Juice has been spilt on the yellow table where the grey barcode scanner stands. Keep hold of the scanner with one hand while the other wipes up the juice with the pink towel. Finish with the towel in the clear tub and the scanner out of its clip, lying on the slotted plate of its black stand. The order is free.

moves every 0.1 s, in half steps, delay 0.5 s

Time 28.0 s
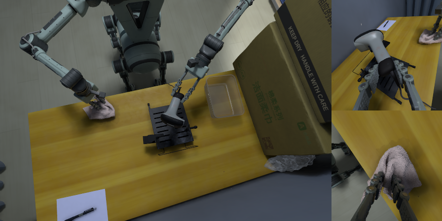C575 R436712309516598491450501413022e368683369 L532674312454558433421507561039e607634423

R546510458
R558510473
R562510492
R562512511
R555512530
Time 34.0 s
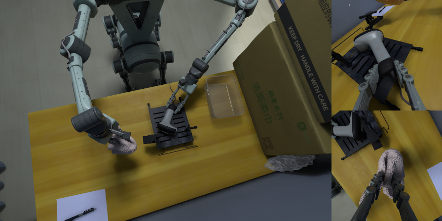C575 R469675266515598491450500413022e430648344 L530712309454557432421508561039e607649414

hold
hold
hold
hold
hold
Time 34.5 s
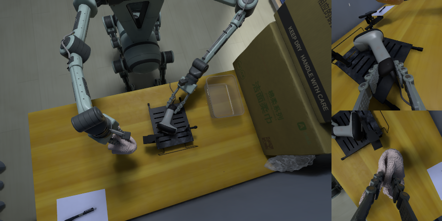C575 R469675266515598491450500413022e430648344 L530712309454557432421507561039e607649414

hold
hold
L500502500500500500531
hold
L500500500
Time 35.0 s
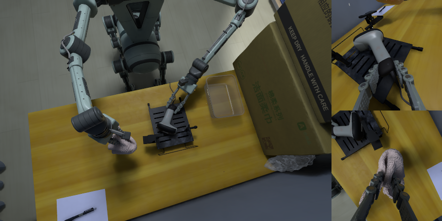C575 R469675266515598491450500413022e430648344 L530712309454558433421507561039e607649414

hold
hold
hold
hold
hold
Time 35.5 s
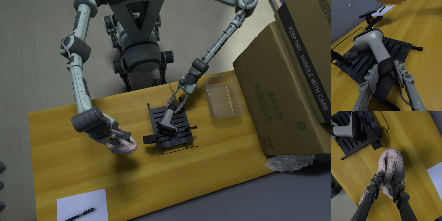C575 R469675266515598491450500413022e430648344 L530712309454557432421507561053e607649414

R503496502
R513488506499500497500
R527474513498500492500 L500498500
R545456522499500487500 L500496500
R562444530498500485500 L501492503
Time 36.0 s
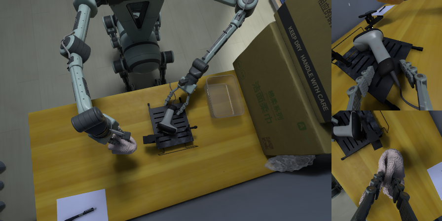C575 R469675266515598491450500413022e430648344 L530712309454558433421507561070e607649414

R573446534497500482500 L503482507
R580456539497500482500 L506466509
R588476541499500483500 L509448515503500499500
R593490544499498483500 L514436526504500498500
R594500546500498486500 L520430539507498497500e515472547
